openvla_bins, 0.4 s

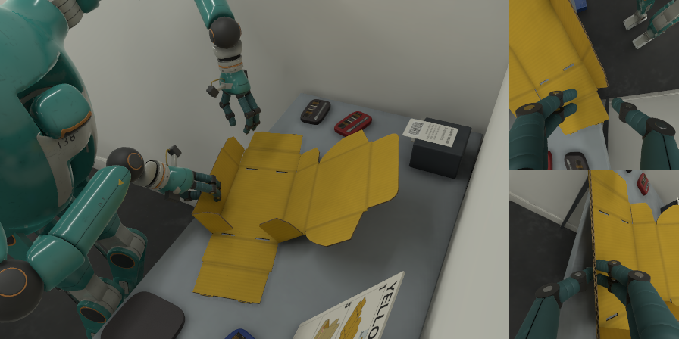R -98 58 1032, 67 29 69, 74 -34 -58, 0, tips 0 -6 143, 12 8 145, -12 8 145. L -35 -119 1147, 14 85 51, -68 -29 67, 49, tips 0 34 145, 12 -32 146, -12 -32 146. Base. Camera 759, -8 -74 -67

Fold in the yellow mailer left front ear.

128 128 128 128 128 128 0 128 128 128 128 128 128 128 128 128 132 143 145 115 86 90 100 128 128 128 128 128 128 128 128 128 128 128 128
